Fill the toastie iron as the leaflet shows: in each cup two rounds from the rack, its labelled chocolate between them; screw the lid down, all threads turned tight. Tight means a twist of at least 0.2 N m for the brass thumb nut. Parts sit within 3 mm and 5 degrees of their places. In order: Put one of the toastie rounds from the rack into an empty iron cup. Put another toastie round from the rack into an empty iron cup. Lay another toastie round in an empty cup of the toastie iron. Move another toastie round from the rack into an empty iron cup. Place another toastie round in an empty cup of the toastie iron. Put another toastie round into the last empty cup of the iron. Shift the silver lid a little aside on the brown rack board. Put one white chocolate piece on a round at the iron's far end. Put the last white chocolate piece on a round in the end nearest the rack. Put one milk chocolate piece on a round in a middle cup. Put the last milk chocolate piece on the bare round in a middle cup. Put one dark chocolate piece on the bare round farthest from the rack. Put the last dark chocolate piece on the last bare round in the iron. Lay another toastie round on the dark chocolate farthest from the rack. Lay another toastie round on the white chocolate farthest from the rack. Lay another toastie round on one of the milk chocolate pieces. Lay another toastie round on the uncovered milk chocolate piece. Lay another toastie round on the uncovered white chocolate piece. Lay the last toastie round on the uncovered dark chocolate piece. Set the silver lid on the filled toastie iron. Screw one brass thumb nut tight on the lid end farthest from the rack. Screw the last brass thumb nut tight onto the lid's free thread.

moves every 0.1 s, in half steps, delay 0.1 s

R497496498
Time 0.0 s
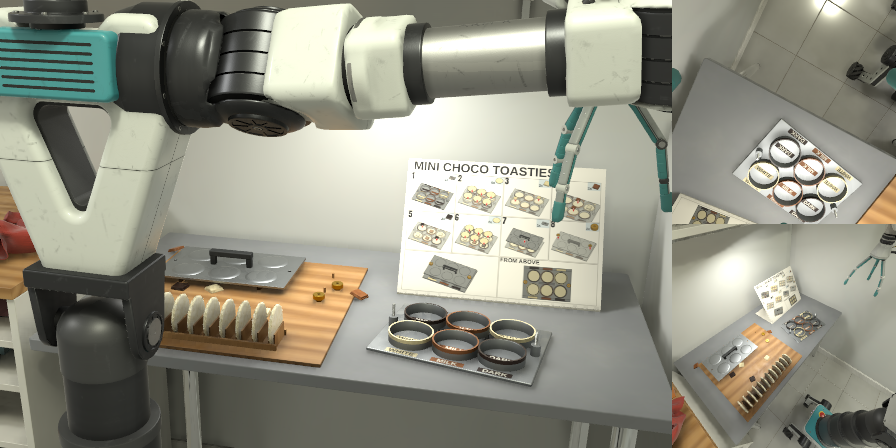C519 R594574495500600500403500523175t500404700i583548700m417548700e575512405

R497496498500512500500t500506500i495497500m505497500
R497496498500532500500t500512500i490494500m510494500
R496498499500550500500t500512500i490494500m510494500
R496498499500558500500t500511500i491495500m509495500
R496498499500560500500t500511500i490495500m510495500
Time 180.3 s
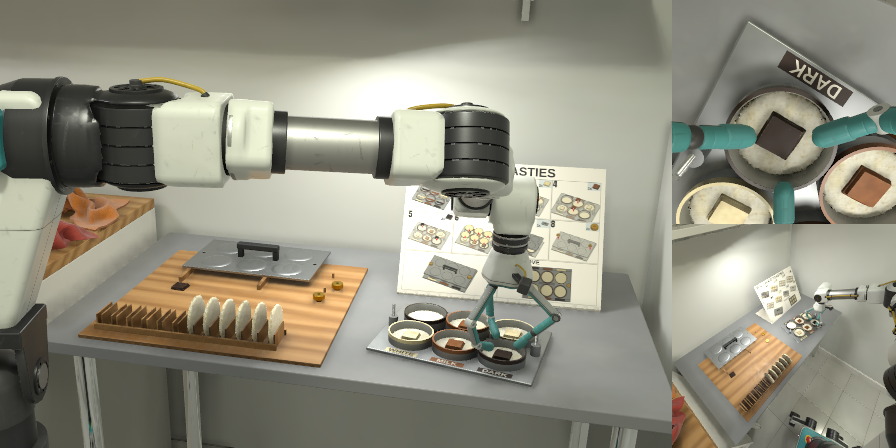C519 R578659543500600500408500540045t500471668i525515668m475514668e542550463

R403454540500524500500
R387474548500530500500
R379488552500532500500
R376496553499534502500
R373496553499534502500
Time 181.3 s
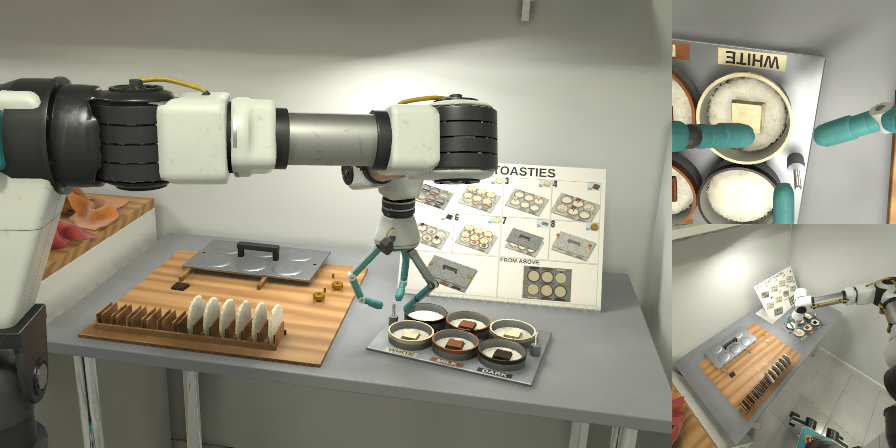C519 R530653564501600500434500575046t500471668i526515668m474515668e541550476

R375494554500532500500
R376496553502532501500
R376496553502534501500
R376498553502534501500
R376498553502534501500
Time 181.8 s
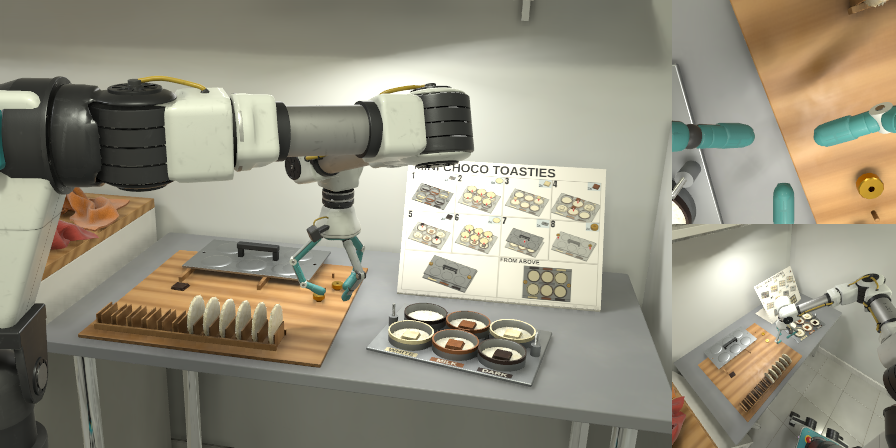C519 R501653578501600500457500591046t500471668i526515668m474515668e535549498

R376498553499534502500e453500594
R375496554500534500500e447498592
R375496554500532500500e440500595
R373496553502532501500e437504588
R376498553502534501500e432506584
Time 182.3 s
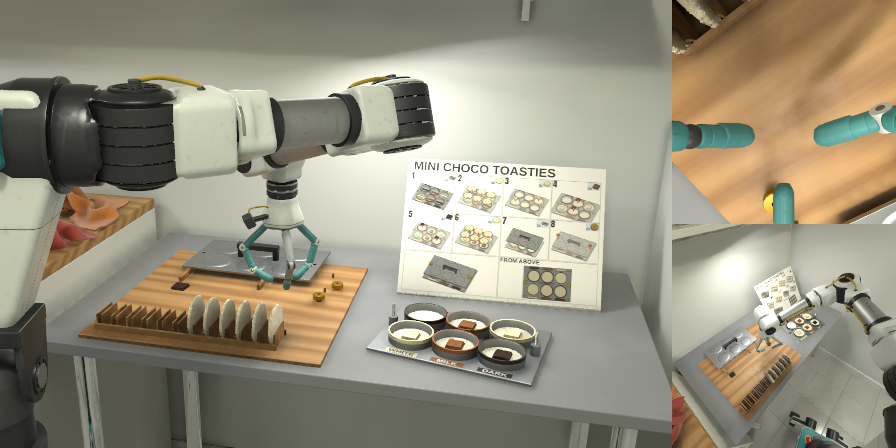C519 R477653589501600500479501598046t500471668i526515668m474515668e526549515

R377496555502534501500e428508581
R376496553502534501500e418508581
R376498553500532500500
R376498553500532500500
R376498553502532501500
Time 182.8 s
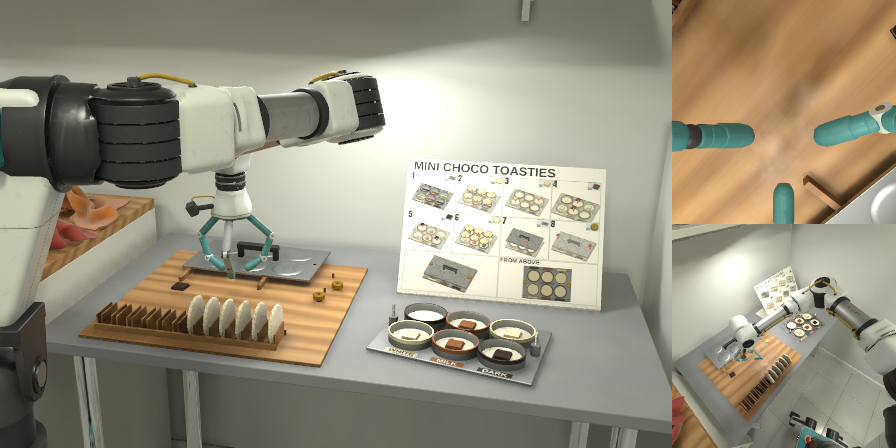C519 R450653602500600500504500600046t500471668i526515668m474515668e509550534

R376500553502532501500e401514563
R383508550502532501500e397516558
R394516546503528500500
R423526533503522500500
R451530519
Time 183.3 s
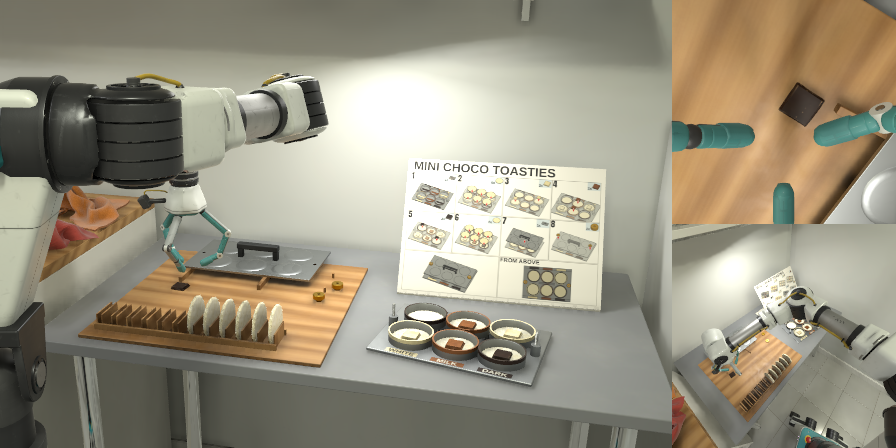C519 R424656614500600500529500596046t500471668i526515668m474515668e483555549

R480524507
R493512500500502500500
hold
R500498497
hold
R498498499
R500508497
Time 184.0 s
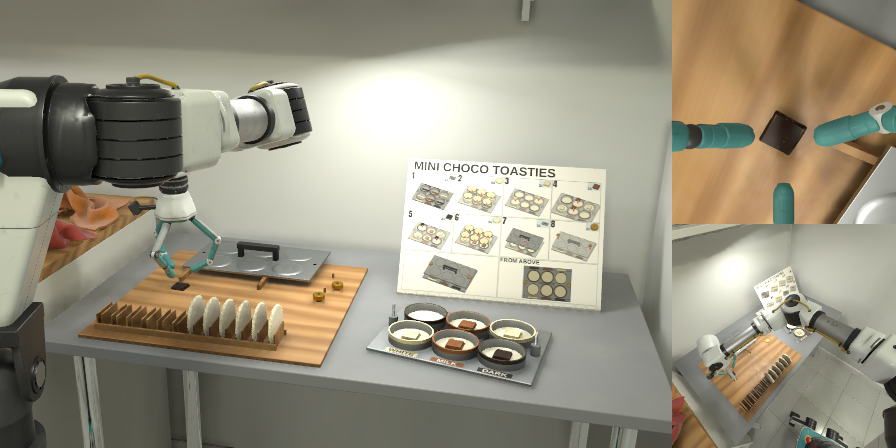C519 R421660615500600500531500595046t500471668i526515668m474515668e480557550

R500520497502500501500
R501532498
R501536498
R501532498
R500526497
